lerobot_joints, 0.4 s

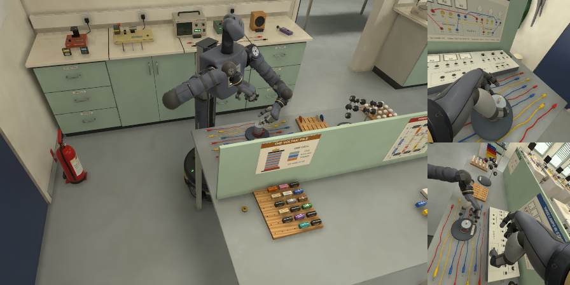R joints 133 76 -93 132 -67 76 -150, 358 -210 349, -6 9 -99, 84 54 0, 40, tips 15 9 116, 15 85 117, 7 43 74, -10 40 66, -22 39 60. L joints 38 26 -45 113 82 -67 29, 384 -55 137, -56 -51 -65, -68 74 0, 38, tips 15 -10 124, 15 -83 125, 6 -43 74, -10 -41 64, -21 -39 58. Torso joints 712. Base. Camera 1008 -1283 1238, -45 56 -70, 76 65 3
{"right_j1.pos": 133.0, "right_j2.pos": 76.2, "right_j3.pos": -92.6, "right_j4.pos": 131.6, "right_j5.pos": -67.4, "right_j6.pos": 76.0, "right_j7.pos": -149.5, "right_grip.pos": 42, "right_thumb_x.pos": 14.6, "right_thumb_y.pos": 9.1, "right_thumb_z.pos": 116.0, "right_index_x.pos": 15.2, "right_index_y.pos": 84.8, "right_index_z.pos": 117.0, "right_middle_x.pos": 6.6, "right_middle_y.pos": 43.5, "right_middle_z.pos": 74.5, "right_ring_x.pos": -10.0, "right_ring_y.pos": 40.0, "right_ring_z.pos": 66.3, "right_little_x.pos": -21.7, "right_little_y.pos": 38.9, "right_little_z.pos": 59.7, "left_j1.pos": 37.8, "left_j2.pos": 26.2, "left_j3.pos": -44.5, "left_j4.pos": 113.3, "left_j5.pos": 81.8, "left_j6.pos": -67.2, "left_j7.pos": 29.1, "left_grip.pos": 40, "left_thumb_x.pos": 14.7, "left_thumb_y.pos": -10.1, "left_thumb_z.pos": 124.2, "left_index_x.pos": 15.2, "left_index_y.pos": -83.5, "left_index_z.pos": 125.5, "left_middle_x.pos": 6.3, "left_middle_y.pos": -43.2, "left_middle_z.pos": 73.9, "left_ring_x.pos": -9.7, "left_ring_y.pos": -41.3, "left_ring_z.pos": 63.9, "left_little_x.pos": -21.3, "left_little_y.pos": -38.6, "left_little_z.pos": 58.2, "t1.pos": 711.8, "forward.pos": 0.0, "left.pos": 0.0, "turn_left.pos": 0.0}

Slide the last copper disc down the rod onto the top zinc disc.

{"right_j1.pos": 133.1, "right_j2.pos": 76.1, "right_j3.pos": -92.5, "right_j4.pos": 131.6, "right_j5.pos": -67.4, "right_j6.pos": 76.0, "right_j7.pos": -149.4, "right_grip.pos": 42, "right_thumb_x.pos": 14.7, "right_thumb_y.pos": 9.1, "right_thumb_z.pos": 116.0, "right_index_x.pos": 15.1, "right_index_y.pos": 85.5, "right_index_z.pos": 117.5, "right_middle_x.pos": 6.6, "right_middle_y.pos": 43.5, "right_middle_z.pos": 74.6, "right_ring_x.pos": -10.1, "right_ring_y.pos": 39.9, "right_ring_z.pos": 66.2, "right_little_x.pos": -21.3, "right_little_y.pos": 39.3, "right_little_z.pos": 59.3, "left_j1.pos": 50.9, "left_j2.pos": 28.2, "left_j3.pos": -45.7, "left_j4.pos": 117.5, "left_j5.pos": 79.1, "left_j6.pos": -78.3, "left_j7.pos": 32.3, "left_grip.pos": 40, "left_thumb_x.pos": 14.7, "left_thumb_y.pos": -9.7, "left_thumb_z.pos": 124.3, "left_index_x.pos": 14.3, "left_index_y.pos": -83.5, "left_index_z.pos": 125.4, "left_middle_x.pos": 6.3, "left_middle_y.pos": -43.2, "left_middle_z.pos": 74.1, "left_ring_x.pos": -9.7, "left_ring_y.pos": -40.3, "left_ring_z.pos": 65.9, "left_little_x.pos": -21.3, "left_little_y.pos": -38.7, "left_little_z.pos": 59.6, "t1.pos": 711.7, "forward.pos": -0.1, "left.pos": 0.0, "turn_left.pos": 0.0}
